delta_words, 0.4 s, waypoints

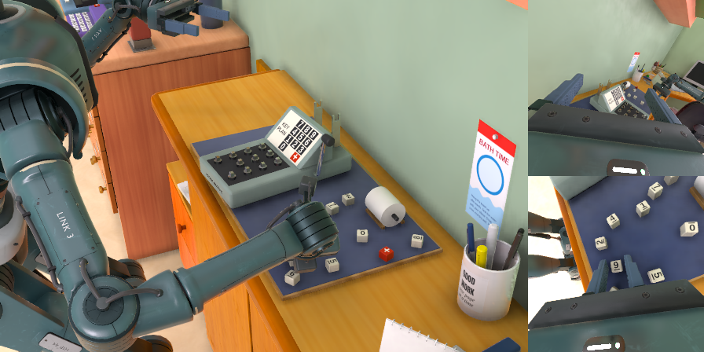R 21 731 878, -10 76 65, 99 0 16, 30. L -136 485 1343, 87 7 -48, -47 -7 -88, 110. Base. Camera 1524, -2 55 84, 100 4 0

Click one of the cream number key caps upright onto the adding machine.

R down 2 tipaway 0 close 9 B500500500
